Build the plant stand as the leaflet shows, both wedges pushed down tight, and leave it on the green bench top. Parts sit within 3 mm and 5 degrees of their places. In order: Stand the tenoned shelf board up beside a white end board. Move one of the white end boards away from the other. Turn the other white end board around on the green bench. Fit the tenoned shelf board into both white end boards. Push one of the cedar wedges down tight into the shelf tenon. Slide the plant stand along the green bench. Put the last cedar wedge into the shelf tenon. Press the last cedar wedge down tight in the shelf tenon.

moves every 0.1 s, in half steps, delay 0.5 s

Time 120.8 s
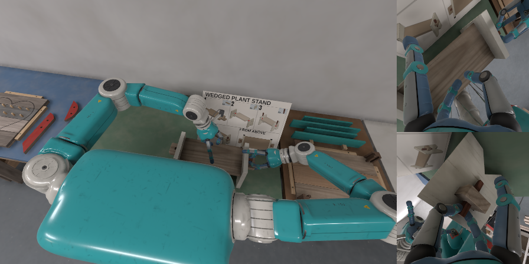C555 R564682344419556513482497402005t500490622i575500622m500509622r424500622e621616274 L524664352539592492591461491011t500512623i592500613m500488623r404500609e430615373

L516526496502500499500
L507518495
L501514497
L499512498
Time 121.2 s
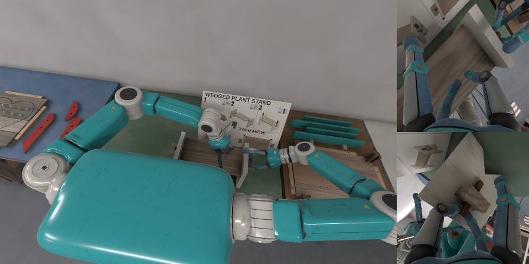C555 R564682344419556513482497402005t500490622i575500622m500509622r424500622e621616274 L534675348537593493591463485012t500512623i591500613m500487623r404500608e443620368

L499512498
L499514498
L499516498
Lm500495504
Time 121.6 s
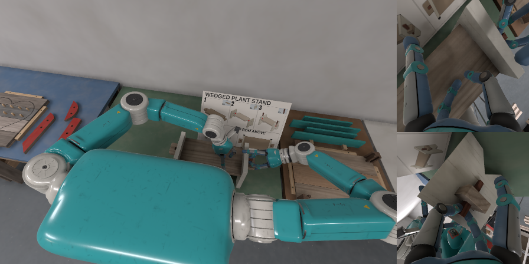C555 R564681344419556513482497402005t500490622i575500622m500509622r424500622e621616274 L537681348537593494591462485012t500512623i591500613m500487623r404500608e447624365

Lm500492505
Lm500489507
Lm500487507
Lm500486508
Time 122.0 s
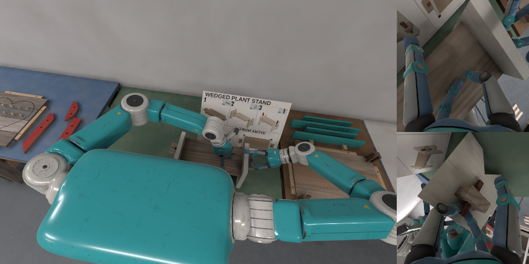C555 R564682344419557513482497402005t500490622i575500622m500509622r424500622e621616274 L537683348537593494591462485005t500512623i591500613m500493619r404500608e447626365

Lm500484508
L501508497m500483508
L501512497m500482508
R498490501 L499516498m500481508
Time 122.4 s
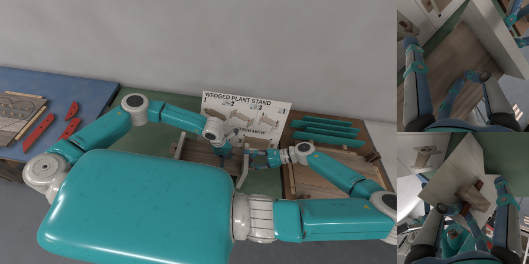C555 R564682344419557513482497402005t500490622i575500622m500509623r424500622e621616274 L537683348537593494591462485004t500512623i591500613m500495619r404500608e447626365

R498488501 L499520498m500479508
L499524498m500478508
R500488500 L501522497m500475509
Lm500472511
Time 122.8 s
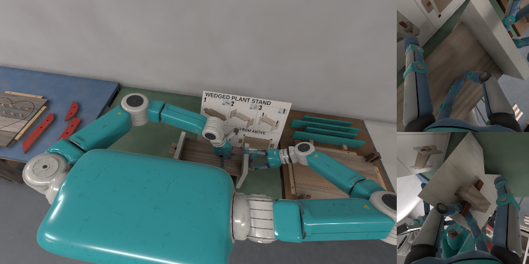C555 R564682344419557513482497402005t500490622i575500622m500509623r424500622e621616274 L537683348537593494591462485005t500512623i591500613m500494620r404500608e447626365

Lm500470511
Lm500468512
Lm500466512
Lm500464512
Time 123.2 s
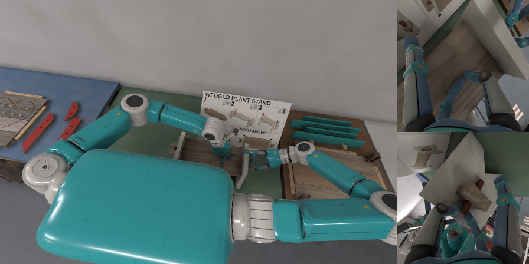C555 R564682344419557513482497402005t500490622i575500622m500509623r424500622e621616274 L537684348537593494591462485003t500512623i591500613m500496618r404500608e446626365

Lm500462511
R499492503 Lm500462511
R500492506 Lm500461511
Lm500460511
